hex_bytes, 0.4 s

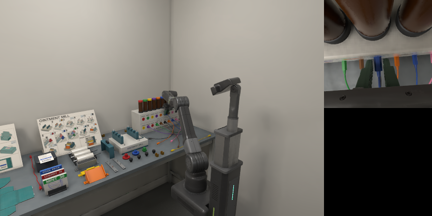R 36 577 1870, -27 90 35, 79 0 61, 19. Base. Camera 732, 0 27 96, 100 1 0

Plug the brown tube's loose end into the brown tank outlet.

7F78027A7800800800C797FA801800
